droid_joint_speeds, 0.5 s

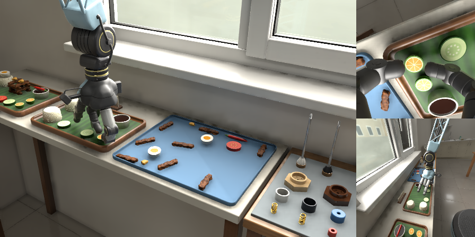R joints 15 47 5 115 -8 18 -64, 629 -109 830, 1 1 -100, 50 86 1, 27, tips 0 -27 158, 30 119 161, 0 23 160, -30 119 161. Torso joints 585. Camera -68 -688 1336, 80 39 -45, 45 -89 2

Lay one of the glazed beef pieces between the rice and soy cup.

[0.20, 0.02, 0.12, -0.23, 0.11, 0.38, -0.04, 0.81, 0.000, 0.000, 0.000, 0.000, 0.005, -0.003, 0.000, 0.000, 0.000, 0.000, 0.005, -0.004, 0.000]
